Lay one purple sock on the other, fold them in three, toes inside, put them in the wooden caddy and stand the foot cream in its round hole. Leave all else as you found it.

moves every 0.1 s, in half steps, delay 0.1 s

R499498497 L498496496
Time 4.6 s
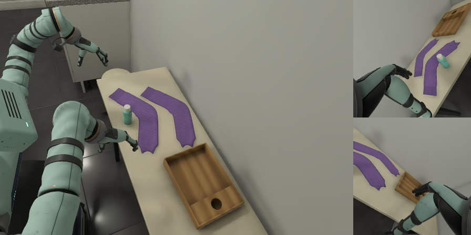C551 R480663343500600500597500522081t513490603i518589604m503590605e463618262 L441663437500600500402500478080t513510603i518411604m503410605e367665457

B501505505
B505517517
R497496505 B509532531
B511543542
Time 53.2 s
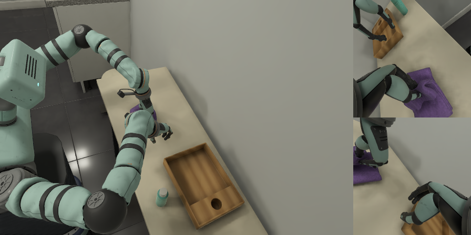C551 R514694375500600500583500556032t513517604i518562605m503562605e482638288 L495706414482591537431462561002t513474605i519460605m506458606e429645456

hold
hold
hold
L498496501
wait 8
L500498500499500498500i497514493
L502500501495498496500t502483494i498505497m498502497
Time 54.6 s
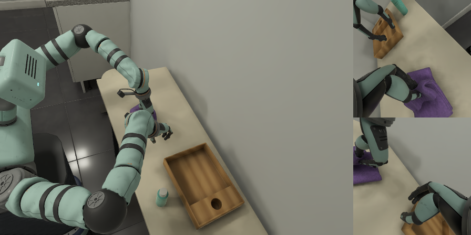C551 R514694375500600500583500556032t513517604i518562605m503562605e482638288 L495706414483591537431462561002t513474605i519460605m506458606e429645456

L503504503490492493500t501498498i500489501m498489499
L504504507486490490500t500508499i500481501m499484500
L501502519485486487500t500511500i500480500m499484500
L494504529483482487500t500511501m499488500
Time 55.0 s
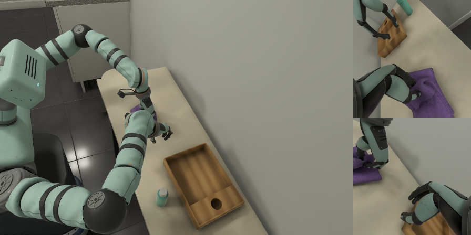C551 R514695375500600500583500556032t513517604i518562605m503562605e482638288 L497707415486594530426470560011t513474604i518451606m504449605e427647459

L485502539479478486500t500505500i500495499m499494499
L481500547477474485500t500501500m500498500
L482500543477474485500
L484504535477476487500
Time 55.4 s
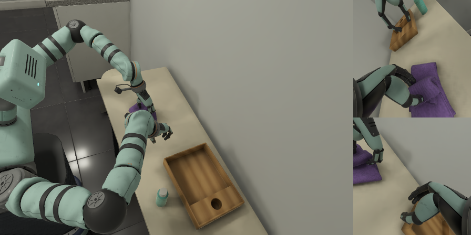C551 R514694375500600500583500556032t513517604i518562605m503562605e482638288 L495708422493599514414487550032t513483604i518438605m503438605e418649470

L492508523476478489500
L500512508476480489500
L507508491479486492500
L510502478483490493500
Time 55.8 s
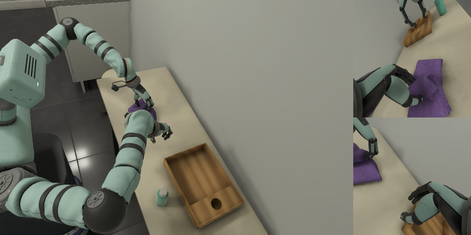C551 R513694375500600500583500556032t513517604i518562605m503562605e482638288 L493711427502600496407504535032t513483604i518439605m503438605e410653477

L516496465489494495500e523502486
L521492456495498496500
L524492453
L524492451
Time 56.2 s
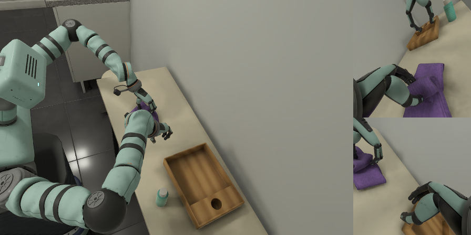C551 R513695375500600500583500556032t513517604i518562605m503562605e482638288 L497711420506599487405510530032t512483604i518439605m503438605e413654475

L523494448
L522492450500500500500
L521484456
L516474465
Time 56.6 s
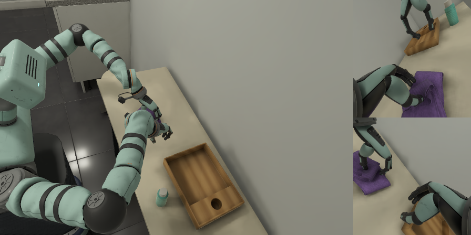C551 R514694375500600500583500556032t513517604i518562605m503562605e482638288 L504710409506599487405510530032t512483604i518439605m503438605e422653468

L504464487502500501500
L492458512
L477464544502500499500
L462476570504500501500e456490539
